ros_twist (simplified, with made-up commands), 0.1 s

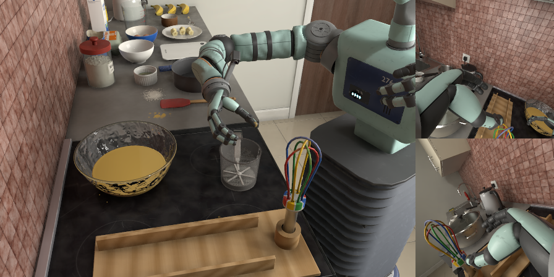R 558 7 230, -27 91 -33, 96 28 -1, 57, tips 12 5 105, 18 74 105, 3 74 105. L 501 250 428, 26 -80 -54, -94 -34 4, 53, tips 13 -7 104, 18 -72 105, 3 -72 105. Base. Camera 954 482 657, -44 -68 -59, -84 55 0

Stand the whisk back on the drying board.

right_twist: {linear: {x: -0.007, y: -0.007, z: 0.014}, angular: {x: 0.00, y: 0.00, z: 0.00}}
right_gripper: {position: 0.057}
right_thumb: {thumb_x: 0.000, thumb_y: 0.000, thumb_z: 0.000}
right_index: {index_x: 0.000, index_y: 0.000, index_z: 0.000}
right_middle: {middle_x: 0.000, middle_y: 0.000, middle_z: 0.000}
left_twist: {linear: {x: 0.000, y: 0.000, z: 0.000}, angular: {x: 0.00, y: 0.00, z: 0.00}}
left_gripper: {position: 0.053}
left_thumb: {thumb_x: 0.000, thumb_y: 0.000, thumb_z: 0.000}
left_index: {index_x: 0.000, index_y: 0.000, index_z: 0.000}
left_middle: {middle_x: 0.000, middle_y: 0.000, middle_z: 0.000}
cmd_vel: {linear: {x: 0.000, y: 0.000}, angular: {z: 0.00}}
